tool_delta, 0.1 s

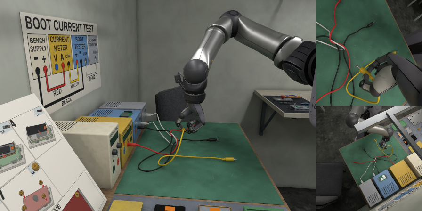R 75 286 729, -59 80 1, 78 58 23, 2, tips 16 28 90, 16 46 91, 5 38 53, -9 36 46. Base. Camera 1200, 0 26 96, 100 1 0

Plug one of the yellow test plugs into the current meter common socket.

R516484518502497464498t501509496i501492495m500500500r500500500 B500500500
